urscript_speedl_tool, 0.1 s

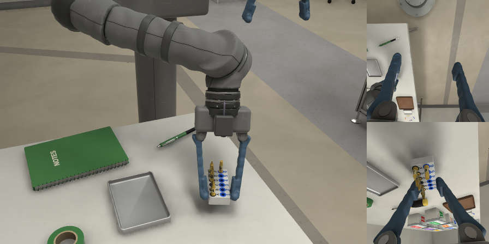R 77 497 502, 0 91 -41, 100 -1 -2, 39. L 217 262 827, 0 100 0, 98 0 18, 124. Camera 552, 1 56 83, 100 -2 0

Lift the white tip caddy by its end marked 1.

speedl(in_tool([0.068, -0.043, -0.032, 0.28, -0.03, 0.64]), a=5) # right
rq_move(255) # right
speedl(in_tool([0.000, 0.000, 0.000, 0.00, 0.00, 0.00]), a=5) # left
rq_move(0) # left
